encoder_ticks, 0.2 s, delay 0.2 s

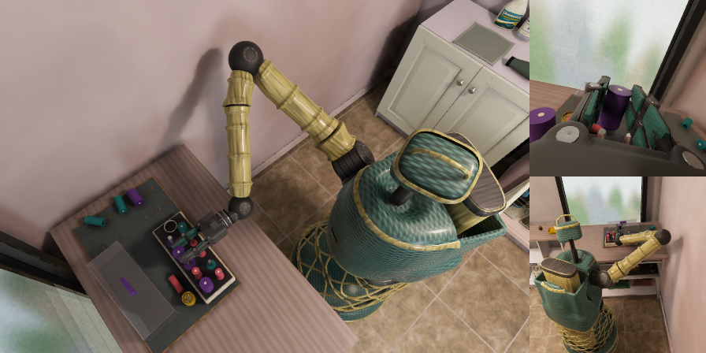R joints 132 41 46 136 -3 58 127, 717 -38 175, 91 42 -4, 42 -91 -5, 37. Torso joints 413. Base. Camera 571 294 1212, -14 -45 -88, -97 25 3
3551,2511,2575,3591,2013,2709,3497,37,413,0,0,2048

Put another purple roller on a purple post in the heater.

3525,2512,2572,3601,1941,2725,3489,29,413,0,0,2048
